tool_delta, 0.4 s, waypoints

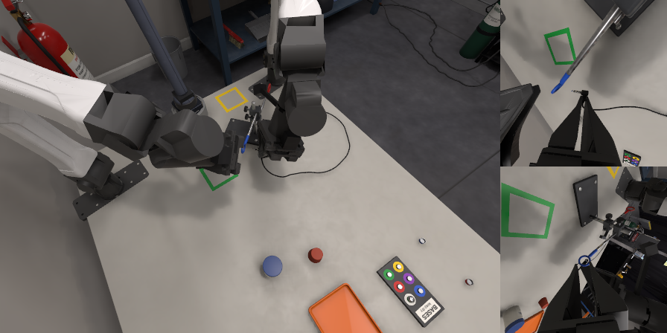R -77 455 298, 61 69 40, 19 -61 77, 20. L -3 487 300, -32 88 -35, 91 39 13, 7. Camera 584, -6 88 48, 100 6 0

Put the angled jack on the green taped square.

R500500500500500499500 L500485499501498512493
